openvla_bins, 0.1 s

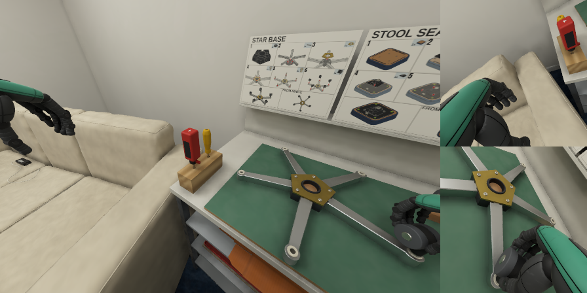R 442 200 334, -1 89 46, -7 -46 89, 42, tips 16 18 124, 21 75 125, 4 74 125, -12 75 122, -28 71 109. L -364 -18 309, 1 85 53, -20 52 -83, 62, tips 15 -8 124, 21 -85 126, 4 -85 125, -12 -86 122, -27 -88 109. Base. Head 0 20. Camera 435, 0 -84 -54

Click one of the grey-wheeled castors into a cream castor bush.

128 128 128 128 128 128 123 128 125 128 128 130 128 128 130 128 128 131 128 128 131 128 128 128 128 128 128 128 164 128 128 128 128 128 128 128 128 128 128 128 128 128 128 128 128 128 128 128 128
